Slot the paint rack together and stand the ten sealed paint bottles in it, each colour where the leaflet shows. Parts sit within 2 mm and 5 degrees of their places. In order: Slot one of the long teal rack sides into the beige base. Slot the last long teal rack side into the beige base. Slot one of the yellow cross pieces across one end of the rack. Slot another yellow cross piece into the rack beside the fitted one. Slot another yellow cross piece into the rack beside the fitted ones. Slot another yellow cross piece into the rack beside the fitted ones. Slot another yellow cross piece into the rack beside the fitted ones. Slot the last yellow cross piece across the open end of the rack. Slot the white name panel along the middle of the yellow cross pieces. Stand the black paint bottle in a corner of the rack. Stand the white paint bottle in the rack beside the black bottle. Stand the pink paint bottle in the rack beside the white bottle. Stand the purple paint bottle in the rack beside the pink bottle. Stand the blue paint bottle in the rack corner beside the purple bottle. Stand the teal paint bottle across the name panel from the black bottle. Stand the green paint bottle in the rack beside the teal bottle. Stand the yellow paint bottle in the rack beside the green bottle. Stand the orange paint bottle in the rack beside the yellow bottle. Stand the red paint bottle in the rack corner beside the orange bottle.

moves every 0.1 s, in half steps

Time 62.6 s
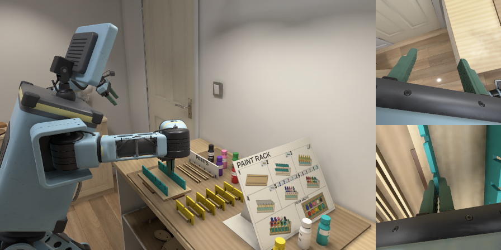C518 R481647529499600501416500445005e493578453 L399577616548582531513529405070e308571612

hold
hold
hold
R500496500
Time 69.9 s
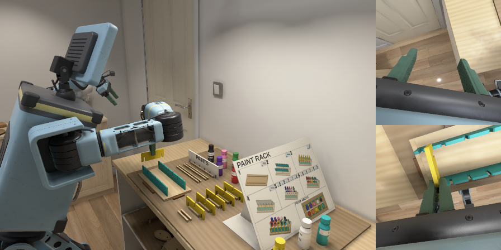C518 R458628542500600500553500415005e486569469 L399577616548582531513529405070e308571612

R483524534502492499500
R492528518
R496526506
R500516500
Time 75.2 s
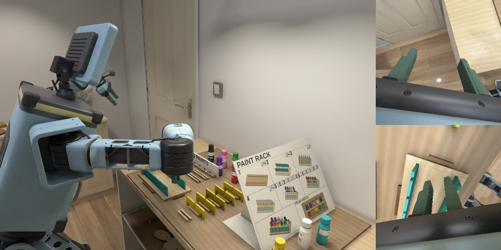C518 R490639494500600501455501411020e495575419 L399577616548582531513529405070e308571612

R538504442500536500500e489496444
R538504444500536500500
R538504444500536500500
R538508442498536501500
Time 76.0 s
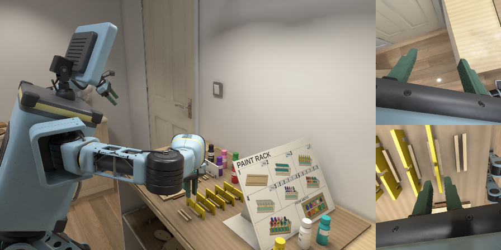C518 R507641470500600501418500443020e488575396 L399577616548582531513529405070e308570612

R524504463
R515502477500504500500
R507502491
R503500497
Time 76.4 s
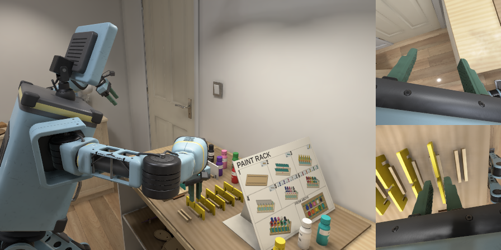C518 R510641466500600501416500445020e486576392 L399577616548582531513529405070e308570612

hold
hold
R500512500
R500524500499498498500
R500532500e502506506
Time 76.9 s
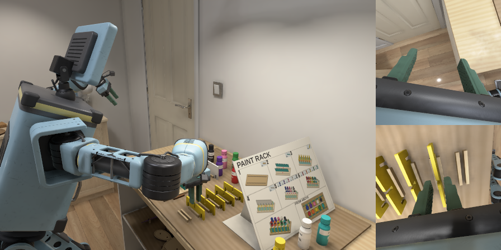C518 R510644466500600500417500445020e487577393 L399577616548582531513529405070e308570612

R499534503e502506506
R501528502e501506504
R500520500e501506502
R500510500
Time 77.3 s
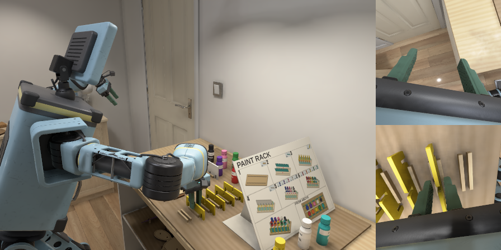C518 R510650466501600500417501445020e487578394 L399577616548582531513529405070e308570612

hold
hold
R500500500500500500480
hold
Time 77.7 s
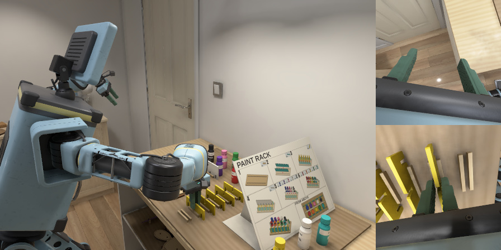C518 R510650466501600500417501445006e487578394 L399577616548582531513529405070e308570612

hold
hold
R500498500
R500486500
R500470500
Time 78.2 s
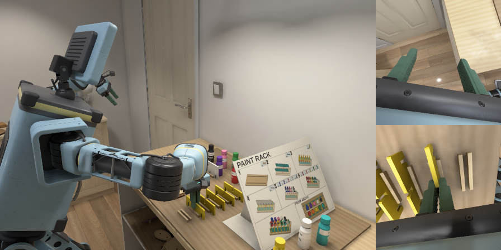C518 R510650466500600500417501445005e487578394 L399577616548582531513529405070e308570612

R500456500
R499448503
R492450512500498500500
R485460521500496500500
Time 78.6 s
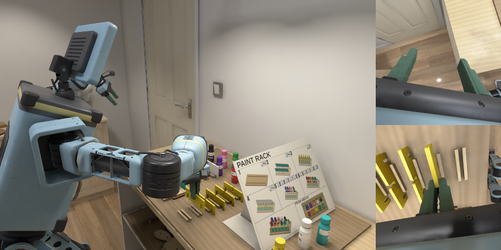C518 R509640466501600501417501445005e487575393 L399577616548582531513529405070e308570612

R479468534500490500500e511480523
R474472543500482500500e515484533
R469478547500474500500e515490533
R467484547501468502500
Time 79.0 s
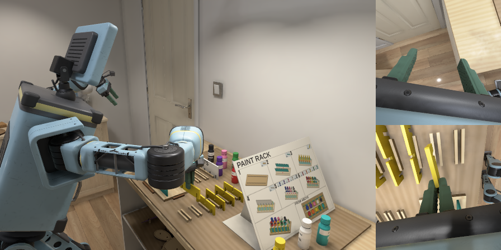C518 R503633475501600501425501434005e489572399 L399577616548582531513529405070e308571612

R468486549501464502500
R468488551500464500500
R467492552500464500500
R466494550500464500500
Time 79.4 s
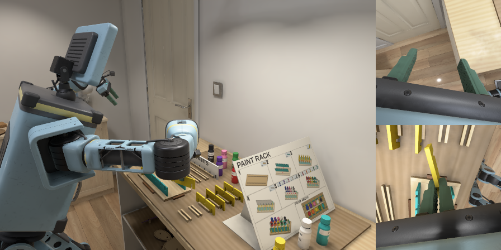C518 R496630486500600501445501416005e493571409 L399576616548582531513529405070e308571612

R466496550500464500500
R466496550500464500500e510490552
R467494552501462502500
R467494552503462501500
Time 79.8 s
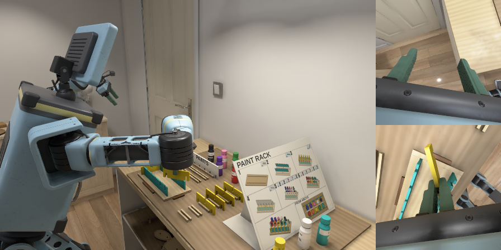C518 R489629497500600501470501405005e495570420 L399577616548582531513529405070e308571612

R466496550500464500500
R468496549500464500500
R467494552500464500500
R466496550500464500500
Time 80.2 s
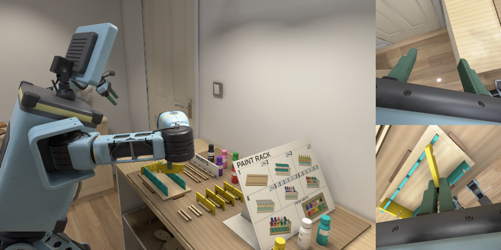C518 R481628508500600501497501400005e496570432 L399577616548582531513529405070e308571612

R466496550502464499500
R466494550502462499500e493492559
R467494552500462500500
R467494552500464500500
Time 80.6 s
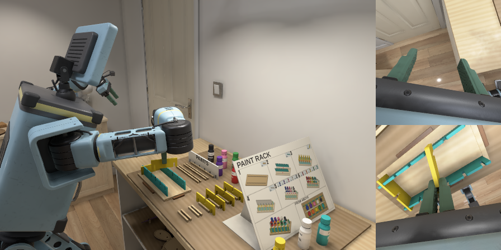C518 R475627518501600501522501402005e495568444 L399576616548582531513529405070e308571612

R466498550501464502500
R466498550501464502500
R466504550500470500500
R468508549502476499500
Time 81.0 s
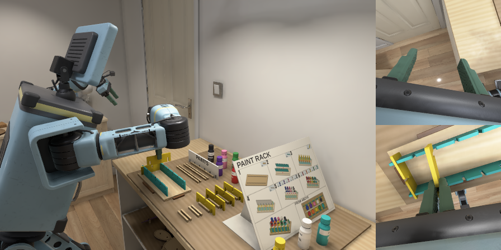C518 R467627530500600501549501413005e492569456 L399577616548582531513529405070e308571612

R473518541502484499500
R481526529
R491532514500498500500
R498528505
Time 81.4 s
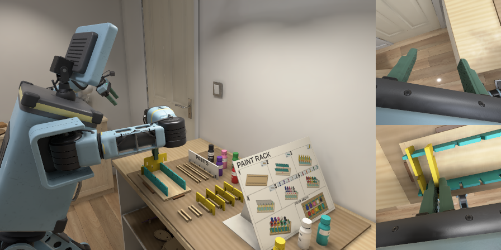C518 R462632537500600501555501417005e489572464 L399577616548582531513529405070e308571612

R500518500
hold
hold
hold
R500502500
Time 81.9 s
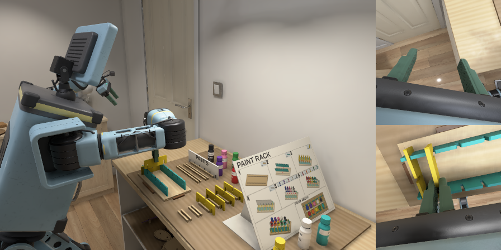C518 R462634537500600501555501417005e489574464 L399577616548582531513529405070e308571612

R499506498
R499512498
R500516500
R500520500
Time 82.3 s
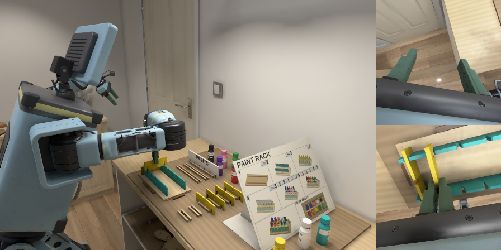C518 R462637537500600501555501417005e489575464 L399577616548582531513529405070e308571612

R500524500
R500528500e499508503
R500530500
R500528500
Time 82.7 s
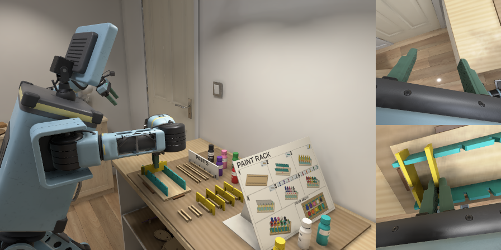C518 R462643536500600501555501417005e489577464 L399577616548582531513529405070e308571612

R500526500
R500520500
R500516500
hold
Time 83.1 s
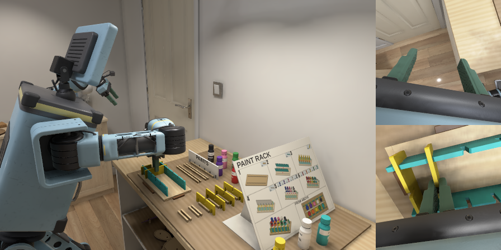C518 R462647537500600501555501417005e489580464 L399577616548582531513529405070e308571612

R500502500
hold
hold
R500502500500500500515
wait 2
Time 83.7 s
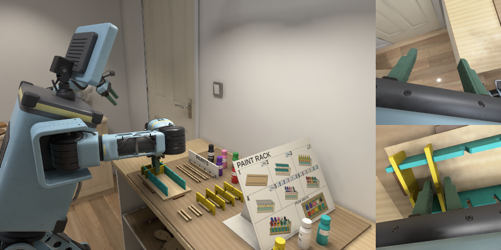C518 R462647537500600501555501417020e489580464 L399577616548582531513529405070e308571612

hold
R500492500
R500476500
R502462499
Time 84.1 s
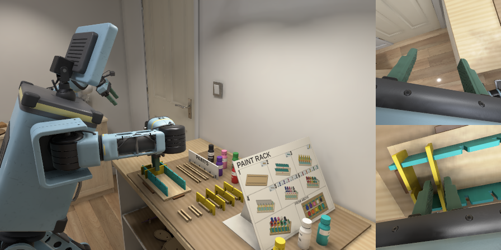C518 R462644537500600501555501417020e489579464 L399577616548582531513529405070e308571612

R501452497
R508456488500502500500
R524466473500506500500
R537480462500516500500
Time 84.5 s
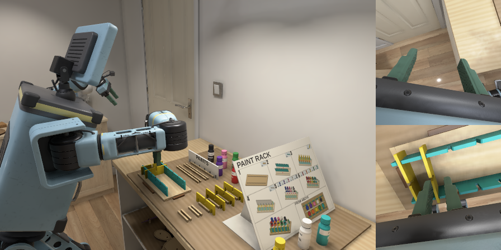C518 R465636534500600501553501415020e491574460 L399577616548582531513529405070e308571612

R541490456498526501500
R542498454498532501500
R542502454500536500500
R544504453500538500500
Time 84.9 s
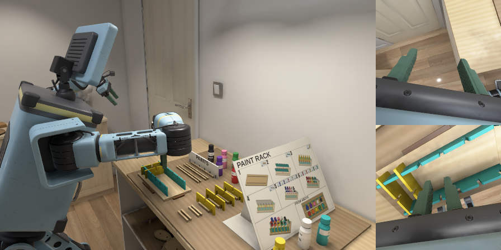C518 R475635523500600501530501405020e494573449 L399577616548582531513529405070e308571612

R543506451498538501500e509494447
R543506451498538501500
R542504454499538498500
R542508454499538498500
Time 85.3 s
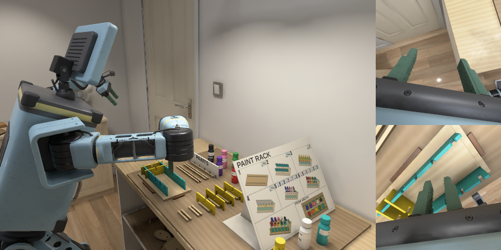C518 R484636512501600501502501400020e496573437 L399577616548582531513529405070e308570612

R544506453500538500500
R543506451500538500500
R544504453500538500500
R544504453500540500500
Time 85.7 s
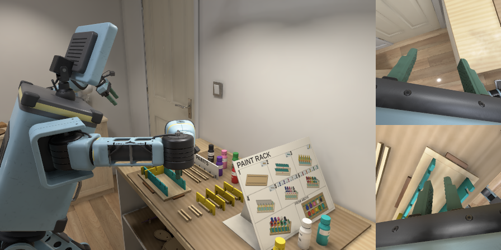C518 R494638502500600501473501404020e496574426 L399577616548582531513529405070e308570612

R544506453500538500500
R544506453498538501500
R542506454498538501500
R542504454500538500500e494496462
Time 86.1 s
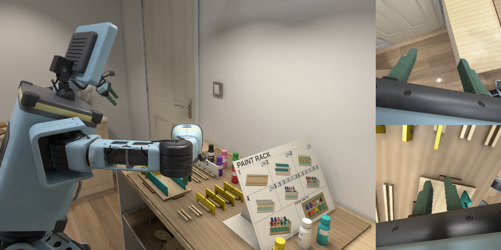C518 R503639492500600500447500415020e495575416 L399577616548582531513529405070e308570612

R543506451500538500500
R543504451499538498500
R543506451499538498500
R544506453500536500500
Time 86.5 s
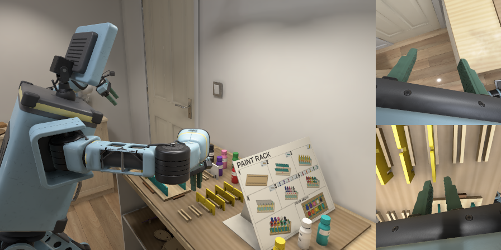C518 R512640481500600500425500434020e493575408 L399576616548582531513529405070e308571612

R543506455500530500500
R538504459500522500500
R528504468
R518502480500504500500
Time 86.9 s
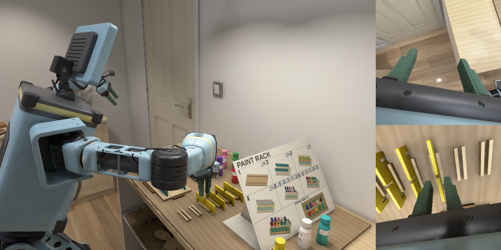C518 R519641473500600501417500445020e491576402 L399577616548582531513529405070e308571612

hold
hold
R500500500
hold
R500506500
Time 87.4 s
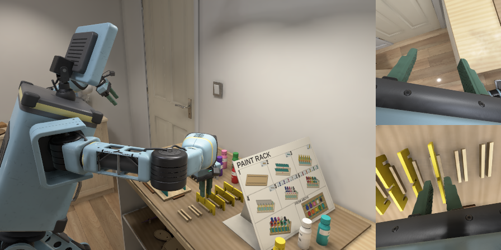C518 R520641473500600501416500445020e491576402 L399577616548582531513529405070e308571612

R500518500
R500530500
R500536500499498498500
R498534501e502504506
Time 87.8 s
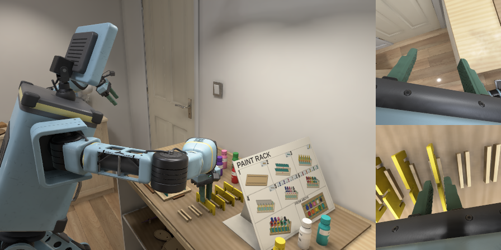C518 R520648473500600500417500444020e491578402 L399577616548582531513529405070e308571612

R498524501
R500514500
hold
hold
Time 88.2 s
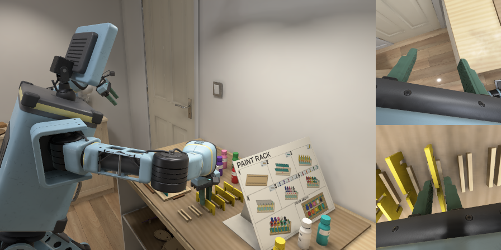C518 R520650473501600500417501444020e491578403 L399577616548582531513529405070e308571612

R501498502500500500480
hold
hold
hold
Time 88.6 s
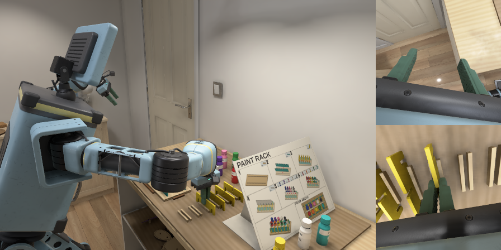C518 R520650473501600500417501444006e491578403 L399577616548582531513529405070e308571612

R500498500
R500486500
R500472500
R500458500
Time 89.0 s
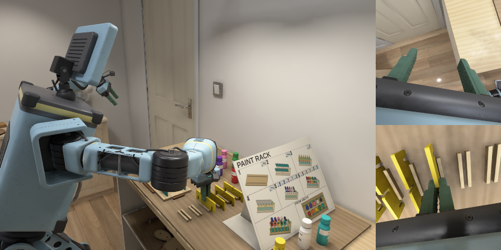C518 R520646473501600500417501444005e491577402 L399577616548582531513529405070e308571612

R496450501
R491452510
R482462520500496500500
R474472527500486500500
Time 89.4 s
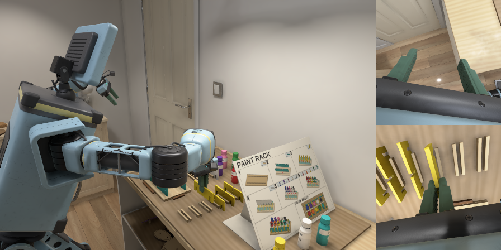C518 R517637476501600500418501442005e491574403 L399577616548582531513529405070e308571612

R470478533500480500500
R465482537500472500500
R465484537501468502500
R465488537501464502500
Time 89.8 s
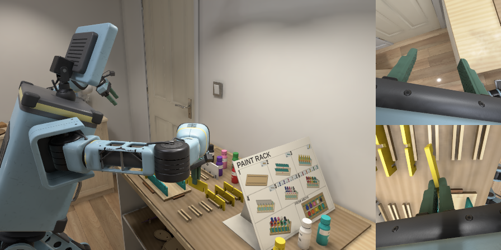C518 R510633483500600501432501426005e492573407 L399577616548582531513529405070e308571612

R465490537500464500500e507488529
R461492539500464500500
R461492539500464500500
R464494540500464500500
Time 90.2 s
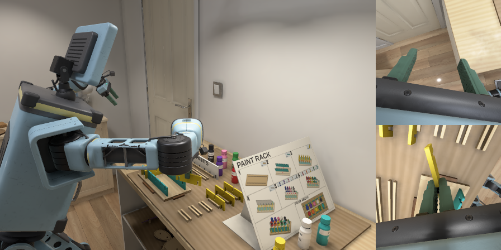C518 R502631492501600501455501411005e494571414 L399577616548582531513529405070e308571612

R466494539500464500500
R463494538501464502500
R463494538501464502500
R463494538500464500500
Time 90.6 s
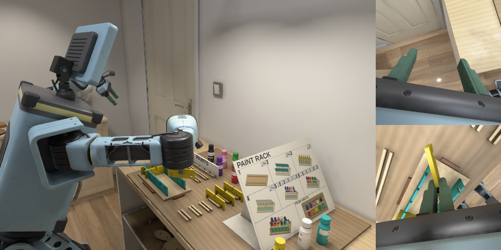C518 R494630500500600501481501402005e495571421 L399577616548582531513529405070e308571612

R463494538500462500500
R465494537500464500500e502492542
R465494537500464500500e500488543
R465494537500464500500
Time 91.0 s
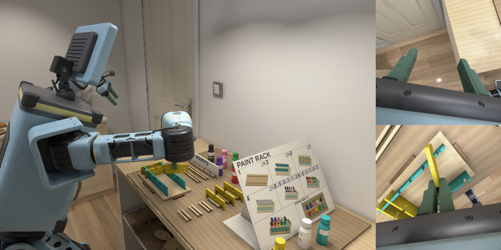C518 R487629507500600500505500400005e496570430 L399577616548582531513529405070e308571612

R464492540500464500500
R463496538500464500500
R463494538500464500500
R463496538501464502500
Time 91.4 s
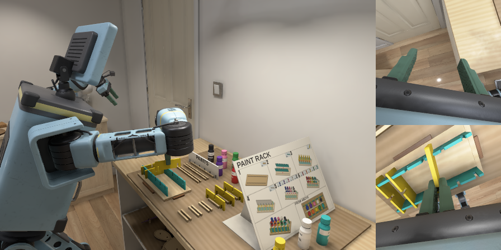C518 R478627517501600500535500406005e495569440 L399577616548582531513529405070e308570612

R464498540501466502500
R463502538502470499500
R465506537502474499500
R471516531500484500500
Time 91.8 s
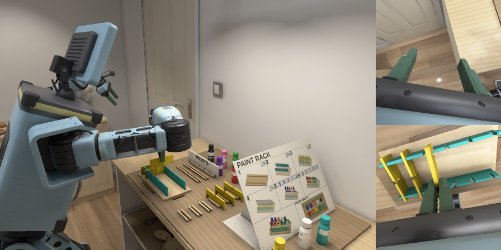C518 R471628525500600501554501416005e494570449 L399577616548582531513529405070e308570612

R479526523500494500500
R489530511500498500500
R497526503
R500516500
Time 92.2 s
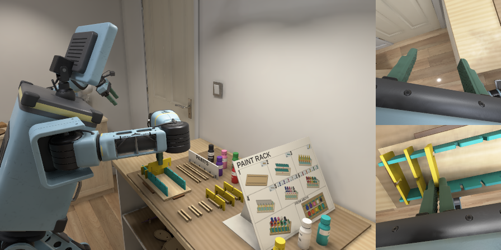C518 R469634527500600501555500417005e493573453 L399577616548582531513529405070e308570612

hold
hold
R499504498
R499508498502502499500
R500512500
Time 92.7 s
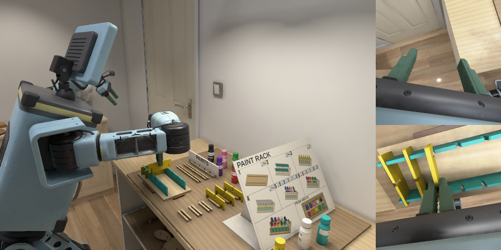C518 R469635527500600501555501416005e493574453 L399577616548582531513529405070e308570612

R500514500
R500520500
R500526500
R500530500e500508504
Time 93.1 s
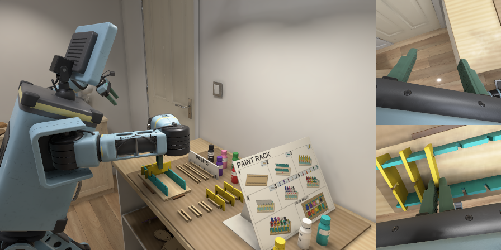C518 R469639527501600501555501416005e493576453 L399577616548582531513529405070e308570612

R500530500
R500528500
R500526500
R500522500
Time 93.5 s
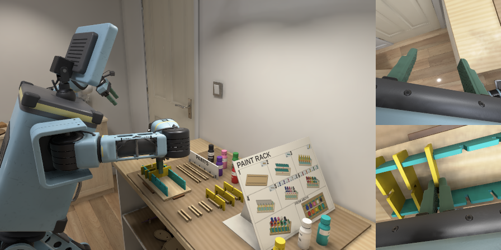C518 R469645527501600502555501416005e493578454 L399576616548582531513529405070e308571612

R500516500
R500508500
hold
hold
R500500500
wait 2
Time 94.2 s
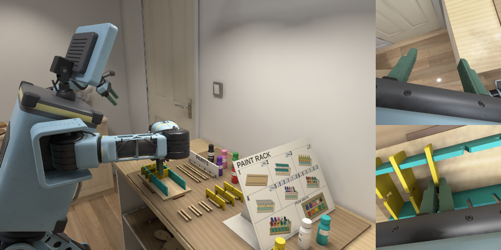C518 R469647527500600502555501416005e493579454 L399577616548582531513529405070e308571612

hold
R500500500500500500515
hold
hold
hold
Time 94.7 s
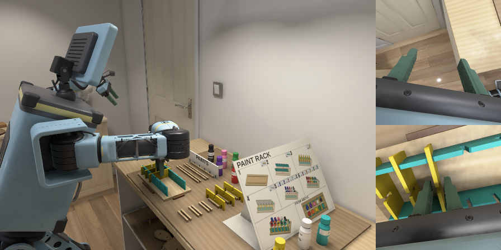C518 R469647527500600501555501416020e493579454 L399577616548582531513529405070e308571612

R500496500
R500484500
R500470500
R500460500
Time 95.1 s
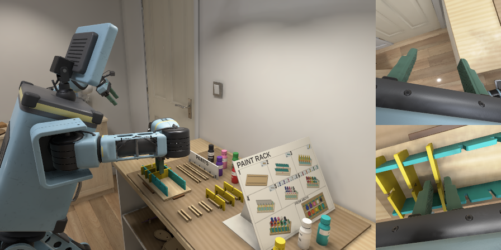C518 R469643527501600502555501416020e493578454 L399577616548582531513529405070e308571612

R505458496
R517462489500502500500
R527476481500508500500
R535486474500516500500
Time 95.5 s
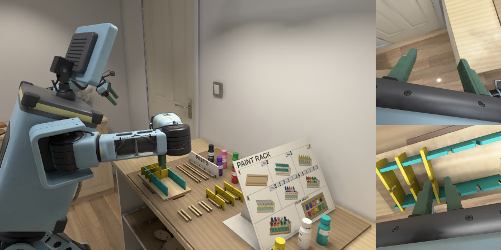C518 R473636524501600502551501414020e494574450 L399577616548582531513529405070e308571612

R540492469500524500500
R543498468500530500500
R543502466498534501500
R543504466498536501500
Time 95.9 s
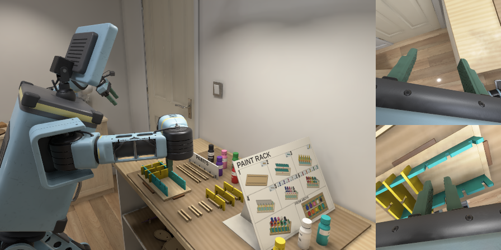C518 R482636517501600501530501405020e495574441 L399577616548582531513529405070e308571612

R543504466500536500500
R543506466500536500500
R543506466500536500500e501496465
R545504467500536500500
